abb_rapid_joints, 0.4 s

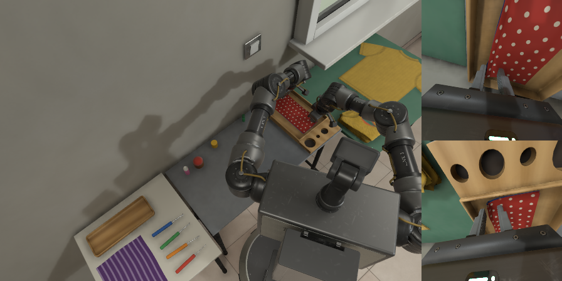R joints 92 -12 -115 58 -57 5 105, 620 78 811, 22 16 -96, -85 52 -11, 26. L joints 95 6 -135 47 -56 16 -161, 725 249 811, 22 16 -96, -85 52 -10, 26. Torso joints 673. Base. Camera -284 115 2083, 43 28 -86, 35 -93 -12
T_ROB_R: MoveAbsJ [91.9,-11.6,-114.7,58.2,-56.6,4.8,105.0], vmax, fine, tool0;
T_ROB_R: g_MoveTo 25.8;
T_ROB_L: MoveAbsJ [94.7,5.8,-134.9,47.4,-56.0,16.4,-161.1], vmax, fine, tool0;
T_ROB_L: g_MoveTo 25.8;
Set_torso [672.9];
Set_base [0.0,0.0,0.0];

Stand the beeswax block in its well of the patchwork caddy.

T_ROB_R: MoveAbsJ [98.3,-7.2,-109.8,72.6,-61.4,2.5,114.6], vmax, fine, tool0;
T_ROB_R: g_MoveTo 28.8;
T_ROB_L: MoveAbsJ [103.6,12.1,-130.1,66.2,-60.8,11.1,-155.1], vmax, fine, tool0;
